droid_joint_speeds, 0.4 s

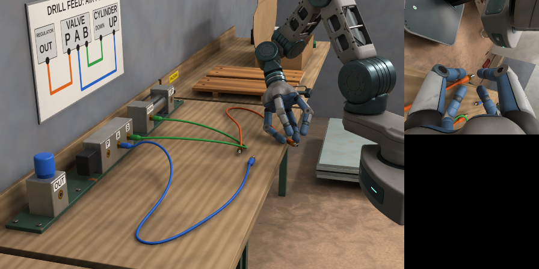R joints 63 -9 26 124 -52 68 -78, 322 -169 888, -17 73 -66, 45 65 61, 40, tips 0 -29 157, 29 0 157, 0 29 158, -29 0 157. Torso joints 534. Base. Camera 625 1302 1445, -4 -94 -35, -100 4 -1

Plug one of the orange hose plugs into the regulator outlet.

[0.11, 0.05, 0.19, -0.01, -0.16, -0.10, -0.25, 1.00, 0.000, 0.066, -0.034, -0.099, 0.000, -0.058, 0.000, -0.100, -0.060, 0.100, 0.000, -0.058, 0.000, 0.000, 0.000, 0.000]
